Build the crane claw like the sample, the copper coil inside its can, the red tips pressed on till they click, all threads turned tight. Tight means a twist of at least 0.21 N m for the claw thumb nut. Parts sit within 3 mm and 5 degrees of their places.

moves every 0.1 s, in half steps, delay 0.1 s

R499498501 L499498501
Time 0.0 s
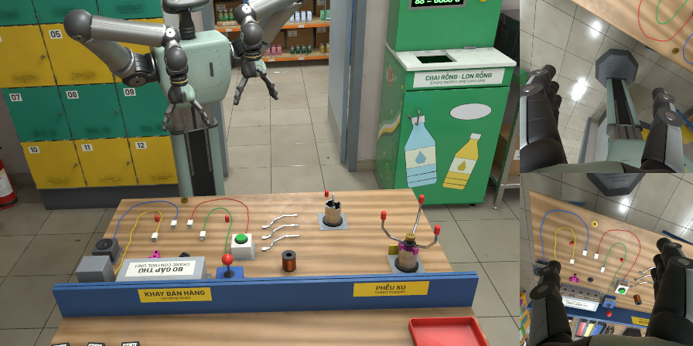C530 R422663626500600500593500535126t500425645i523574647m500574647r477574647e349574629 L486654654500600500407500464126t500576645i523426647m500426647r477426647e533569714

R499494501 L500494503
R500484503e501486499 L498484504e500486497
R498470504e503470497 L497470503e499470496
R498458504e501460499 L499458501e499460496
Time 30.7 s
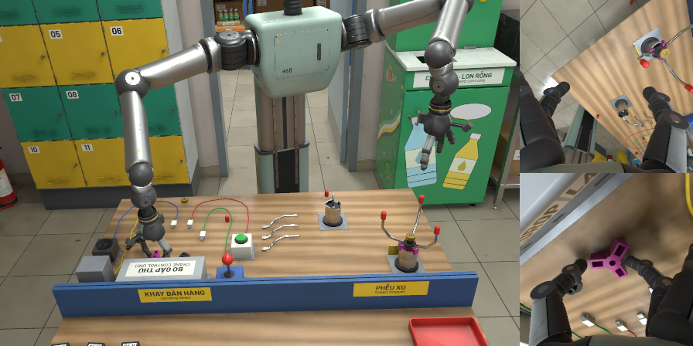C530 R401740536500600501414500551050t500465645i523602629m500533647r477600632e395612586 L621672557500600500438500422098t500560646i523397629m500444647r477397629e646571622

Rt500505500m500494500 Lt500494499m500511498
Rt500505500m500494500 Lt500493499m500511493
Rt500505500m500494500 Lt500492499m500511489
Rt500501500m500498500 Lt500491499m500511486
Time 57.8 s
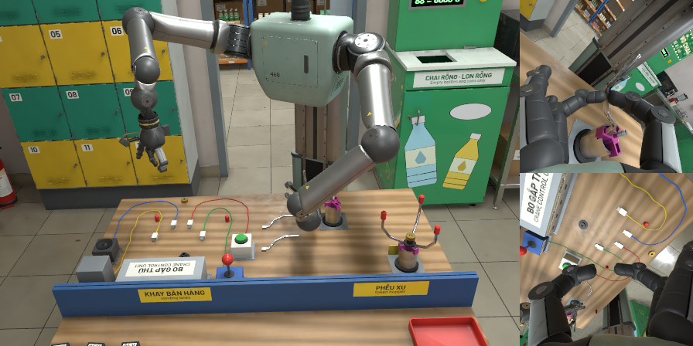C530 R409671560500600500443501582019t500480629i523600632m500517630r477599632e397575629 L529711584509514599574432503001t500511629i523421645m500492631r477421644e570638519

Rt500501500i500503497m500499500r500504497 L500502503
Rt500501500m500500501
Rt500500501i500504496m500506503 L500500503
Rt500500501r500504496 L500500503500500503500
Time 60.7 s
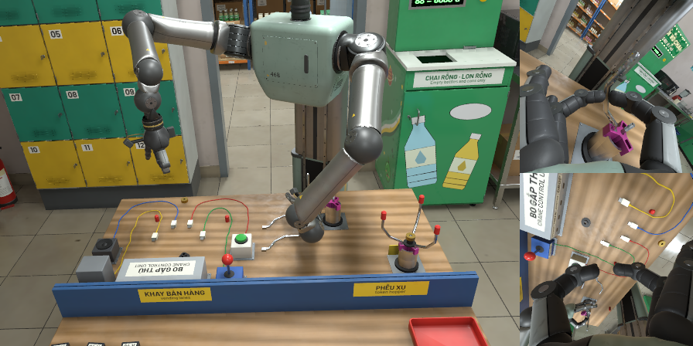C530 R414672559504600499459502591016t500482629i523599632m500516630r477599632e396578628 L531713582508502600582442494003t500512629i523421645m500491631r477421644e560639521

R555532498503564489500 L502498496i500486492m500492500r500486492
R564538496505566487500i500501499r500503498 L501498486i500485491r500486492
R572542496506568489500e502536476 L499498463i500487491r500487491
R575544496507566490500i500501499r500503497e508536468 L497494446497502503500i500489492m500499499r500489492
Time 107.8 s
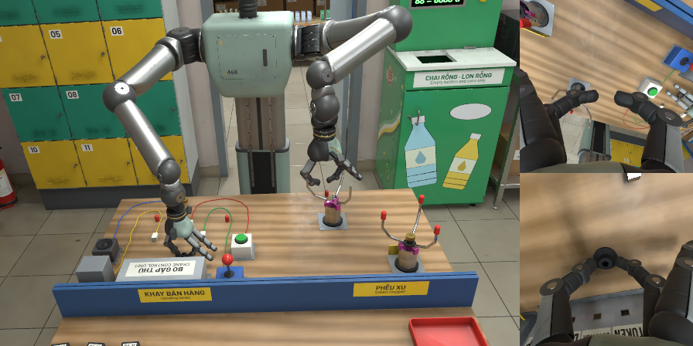C530 R422741539500600500598500482022t500479644i523599633m500518647r477598633e385619581 L534672525500600499405500469019t500519629i523399631m500482631r477398629e586574573

Rt500504500m500495500
Rt500501500m500496499
Rt500506498i500501499m500489495r500502498
Rt500511496i500498502m500482492r500499501
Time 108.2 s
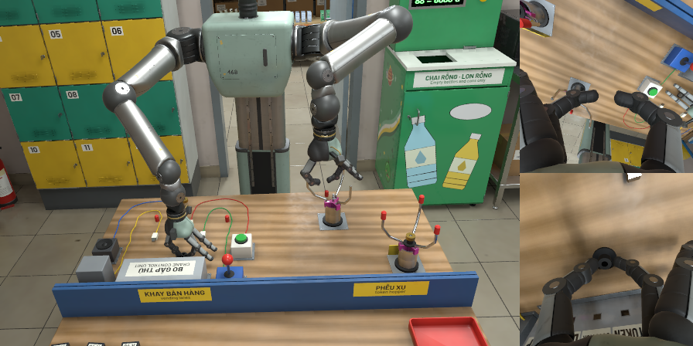C530 R422741539500600500598500483019t500480645i523599633m500517647r477598633e385619581 L534672525500600499405500469019t500519629i523399631m500482631r477398629e586574573

R500492503t500512495i500495504m500481491r500496503
R500482503t500510496i500494504m500484493r500495504
R499458501t500508497i500494504m500486494r500494504
R500434500503500500500i500495504r500494504
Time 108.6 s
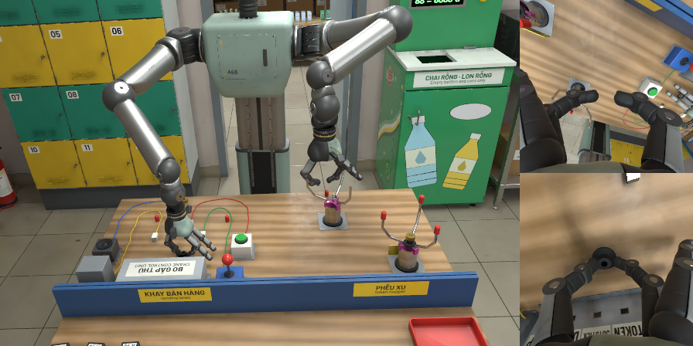C530 R422738539500600500598500483018t500481644i523592638m500517647r477594637e383617581 L534672525500600499405500469019t500519629i523399631m500482631r477398629e586574573

R501410499506500497500i500493504
R501394499509500495500r500495503e486436502
R503384497509500492500t500509497i500496502m500484494r500495503
R504380499507500493500t500510496i500496502m500482492
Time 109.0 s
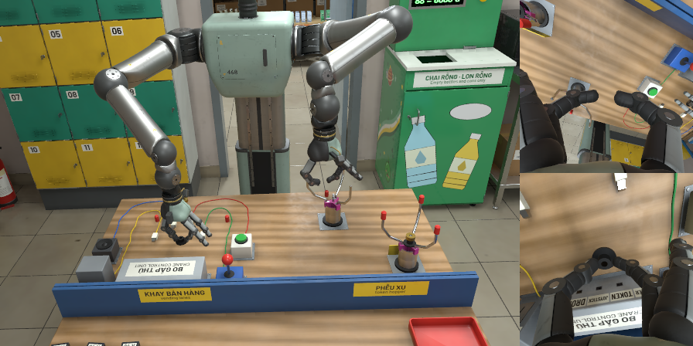C530 R423718538503600504598498483018t500481644i523585642m500517647r477587641e378603583 L534672525500600499405500469019t500519629i523399631m500482631r477398629e586574573

R500372500t500511496i500495502m500481492r500497502
R499376501501500501500m500481491e494428511
R498390504497500506500i500496502
R497408506491500508500i500497501 L500498503
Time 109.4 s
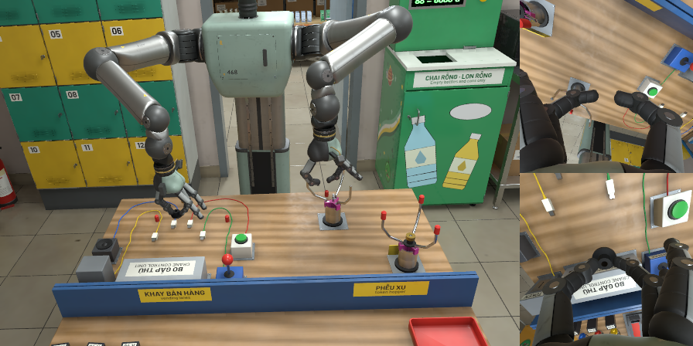C530 R423690538504600505598496483018t500481644i523580644m500517647r477584643e375588586 L534672525500600499405500469019t500519629i523399631m500482631r477398629e586574573

R497436506493500507500r500501499
R497460503494500505500
R499480501
Rr500498501
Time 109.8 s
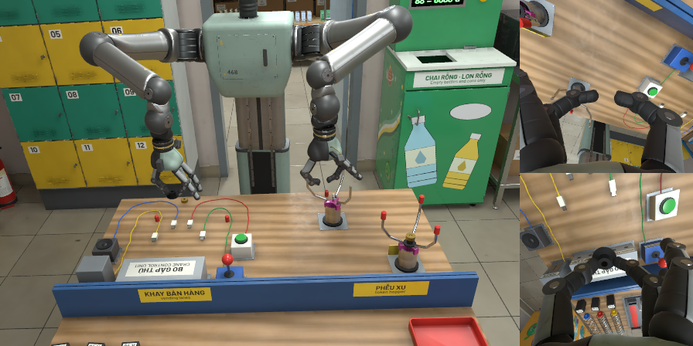C530 R422678539500600500598500483018t500481644i523577645m500517647r477584643e374583589 L534672525500600499405500469019t500519629i523399631m500482631r477398629e586574573

hold
hold
hold
hold
hold
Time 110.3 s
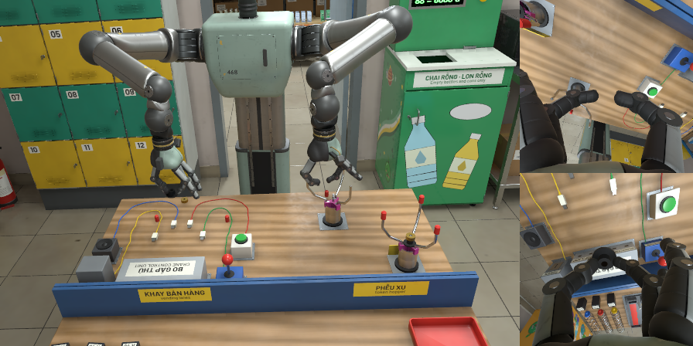C530 R422678539500600500598500483018t500481644i523577645m500517647r477582644e374583589 L534672525500600499405500469019t500519629i523399631m500482631r477398629e586574573

R503498503
hold
hold
hold
B499503500
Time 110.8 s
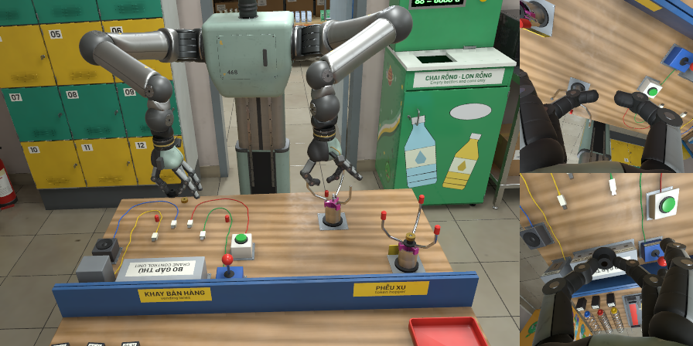C530 R423678539500600500598500483018t500481644i523577645m500517647r477582644e374583589 L534672525500600499405500469019t500519629i523399631m500482631r477398629e586574573

B495511500
B490522500
B485533501
B481542501
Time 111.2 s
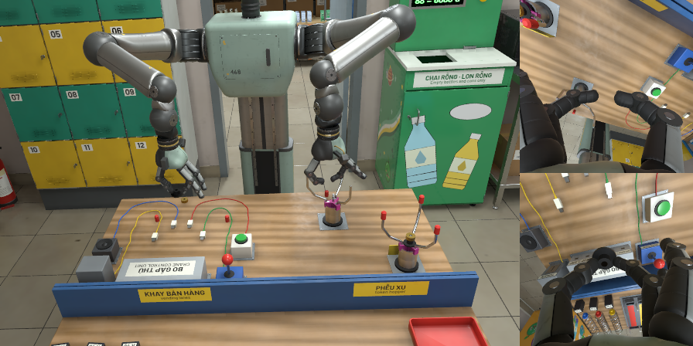C530 R430678541501600500598499483018t500481644i523577645m500517647r477582644e383583591 L542672528501600499405500469019t500519629i523399631m500482631r477398629e596574576

B478549501
B475555501
B474556501
R496502501 B474557501
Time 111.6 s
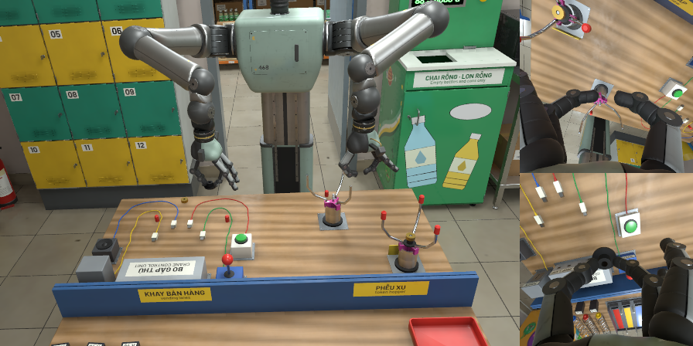C530 R457678550500600500599500483018t500481644i523577645m500517647r477582644e408583599 L569672536500600499405500469019t500519629i523399631m500482631r477398629e620574584

B475555501
B476552501
B480544501
B483537501
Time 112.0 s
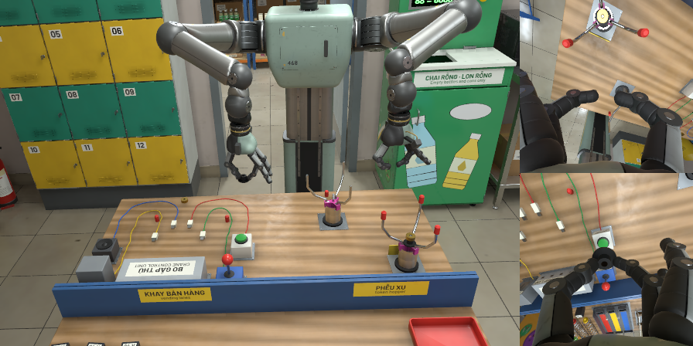C530 R482678557500600500599500483018t500481644i523577645m500517647r477582644e432583606 L593672544500600499405499469019t500519629i523399631m500482631r477398629e644574592

B488526500
B493516500
hold
hold
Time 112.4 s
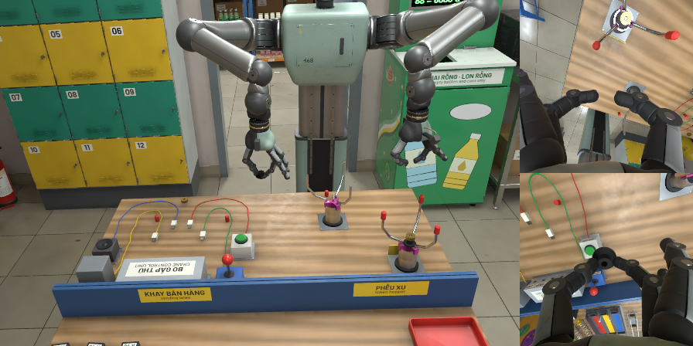C530 R490678560499600500599500483018t500481644i523577645m500517647r477582644e440583609 L601672547500600499405499469019t500519629i523399631m500482631r477398629e652574595

hold
hold
hold
hold
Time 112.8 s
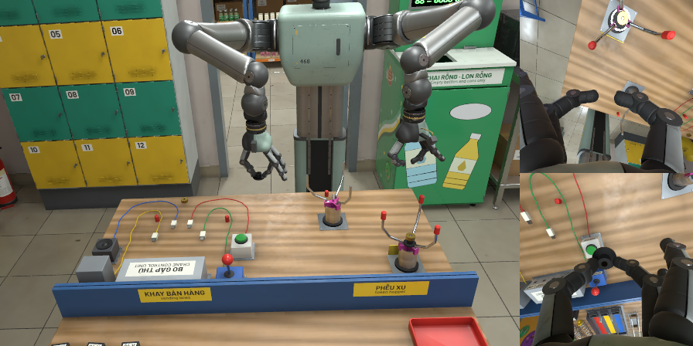C530 R488678559500600500599500483018t500481644i523577645m500517647r477582644e439583609 L600672547500600499405500469019t500519629i523399631m500482631r477398629e652574595

hold
hold
hold
hold
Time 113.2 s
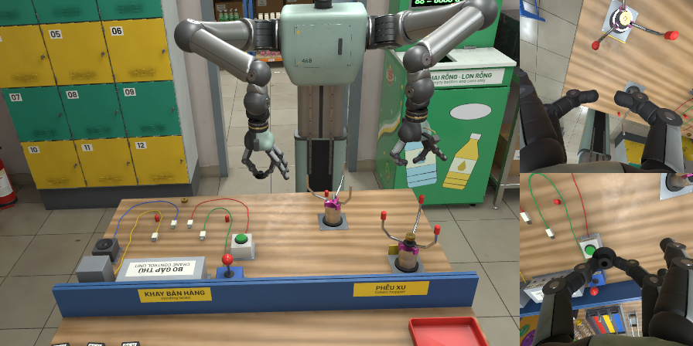C530 R489678560500600500599500483018t500481644i523577645m500517647r477582644e440583609 L601672547500600499405500469019t500519629i523399631m500482631r477398629e652574595

R512498508499496499500e512490495
R532496514497492500500e522478491
R556500522497486500500e529484484
R578506529497480500500
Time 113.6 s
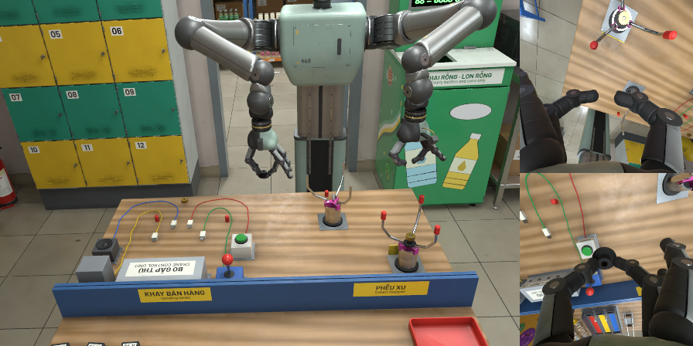C530 R495678562500600499599500489018t500481644i523577645m500517647r477582644e443580608 L600672547500600499405500469019t500519629i523399631m500482631r477398629e652574595

R600510535497476500500
R613510540499474499500
R614510542499472499500e577502462
R617510542500472500500e591498463
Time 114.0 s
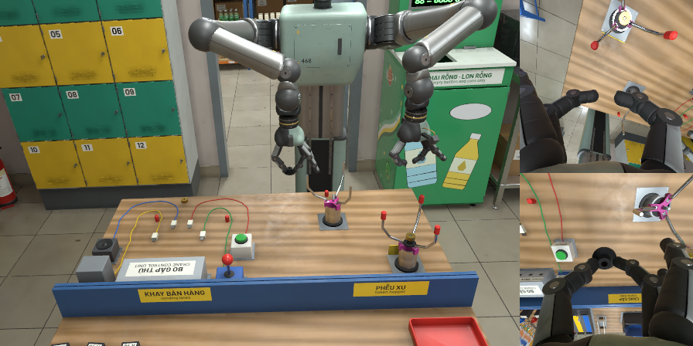C530 R519681569500600497600500509018t500481644i523577645m500517647r477582644e457580600 L601672547500600499405500469019t500519629i523399631m500482631r477398629e652574595

R620508542500470500500
R616512543503468500500
R603522538503466500500
R579536530503468500500
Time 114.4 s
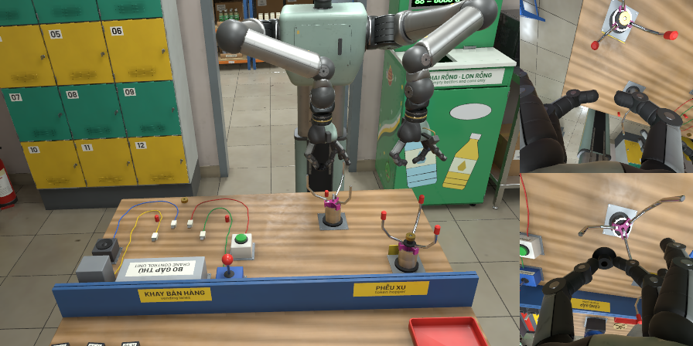C530 R541684577500600499595501530018t500481644i523577645m500517647r477582644e474581594 L601672547500600499405500469019t500519629i523399631m500482631r477398629e652574595

R545566519503478500500
R512592508501492499500
R497590503
R496570501
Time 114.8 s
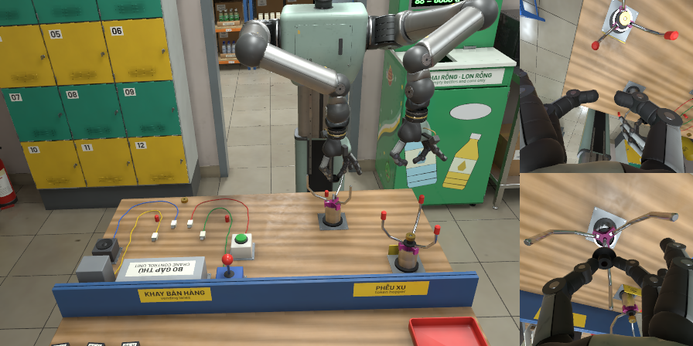C530 R550702580500600501591500542018t500481644i523577645m500517647r477582644e487594590 L601672547500600499405500469019t500519629i523399631m500482631r477398629e652574595

R497546503
R500528506
R501512504
hold
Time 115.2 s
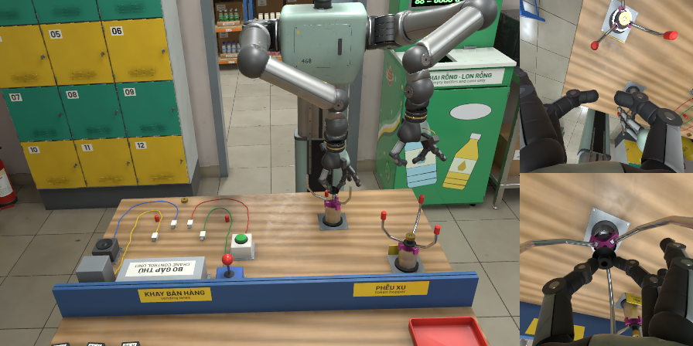C530 R550709580500600500591500542018t500481644i523577645m500517647r477582644e488600590 L601672547500600499405500469019t500519629i523399631m500482631r477398629e652574595

R496498501
hold
hold
hold
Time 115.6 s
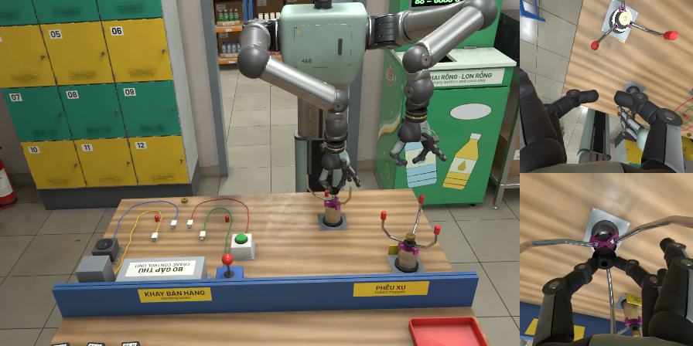C530 R550709580500600500591500542018t500481644i523577645m500517647r477582644e488600590 L601672547500600499405500469019t500519629i523399631m500482631r477398629e652574595

R497498503
hold
hold
R497498503
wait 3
R499502501
R499504501500500497500
R500508503
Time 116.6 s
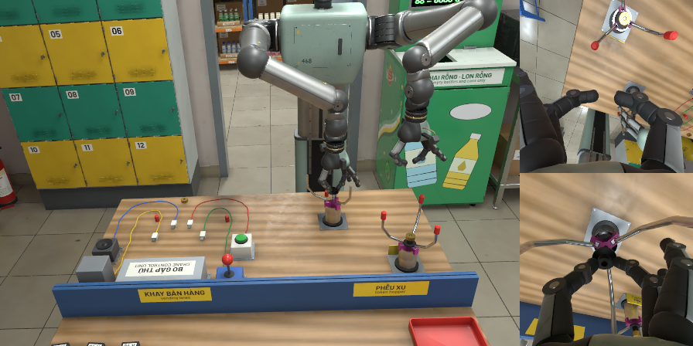C530 R550710580500600500591500542018t500481644i523577645m500517647r477582644e488600590 L601672547500600499405500469019t500519629i523399631m500482631r477398629e652574595

R500510503
R500510503
R499508501
R497508503
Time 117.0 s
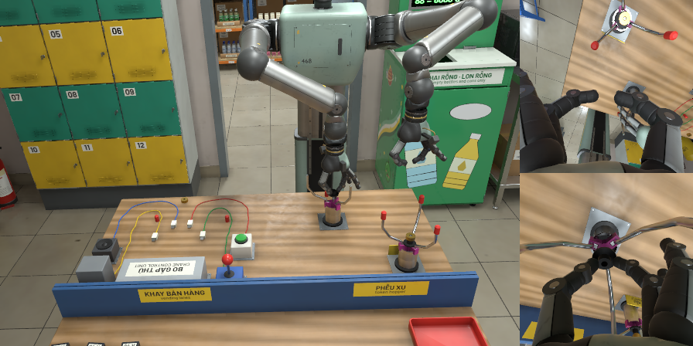C530 R550712580501600500591499542018t500481644i523577645m500517647r477582644e488601590 L601672547500600499405500469019t500519629i523399631m500482631r477398629e652574595

R497508503
R497508503
R499508501
R499510501
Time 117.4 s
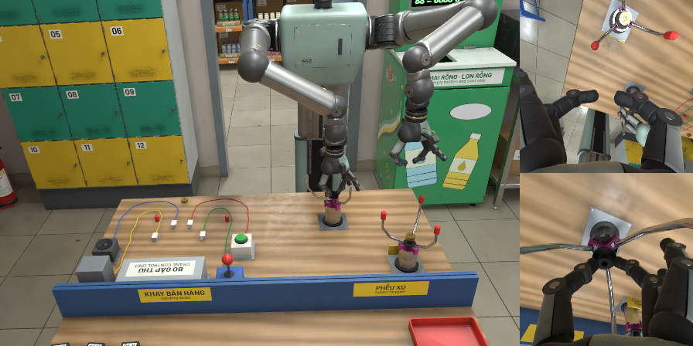C530 R550714580501600500591499542018t500481644i523577645m500517647r477582644e488603590 L601672547500600499405500469019t500519629i523399631m500482631r477398629e652574595

R497510503
R497510503
R499508501
R499508501
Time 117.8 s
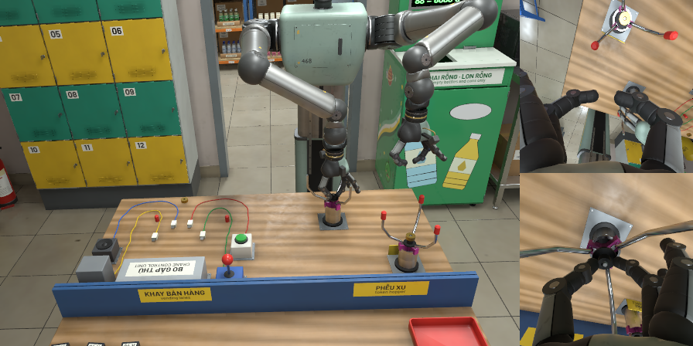C530 R550716580501600500591499542018t500481644i523577645m500517647r477582644e488605590 L601672547500600499405500469019t500519629i523399631m500482631r477398629e652574595

R498510504
R498510504
R497508503
R499504501
